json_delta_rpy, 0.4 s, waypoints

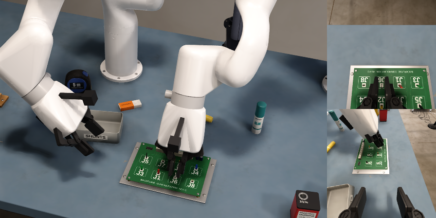R 457 -350 101, 13 69 -71, 98 -18 0, 60. L 480 -142 58, 44 -8 -90, -18 -98 0, 12. Camera 1351 -144 996, -75 -3 -66, -8 100 4

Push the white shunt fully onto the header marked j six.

{"right": {"position": {"x": 0.0, "y": 0.0, "z": 0.1}}, "left": {"position": {"x": 4.7, "y": 24.3, "z": 74.4}, "rotation": {"roll": -0.1, "pitch": -0.2, "yaw": 0.0}, "grip": 0.59}}
